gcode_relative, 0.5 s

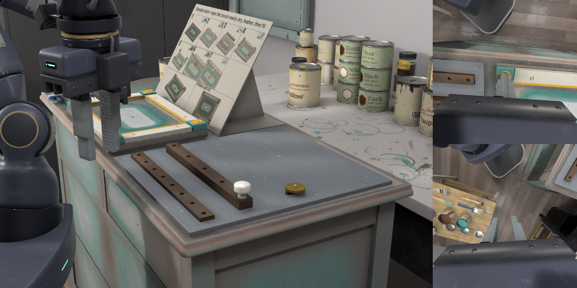R 352 -184 238, 0 0 -100, 50 86 0, 26. L 171 393 51, 0 0 -100, -59 81 0, 0. Base. Camera 587 -814 480, -14 93 -35, 99 14 -1

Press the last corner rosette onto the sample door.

T1 G91 G1 X0.0 Y0.1 Z0.0
T2 G91 G1 X5.0 Y-2.1 Z16.9 A0.0 B0.0 C0.0 S0.5
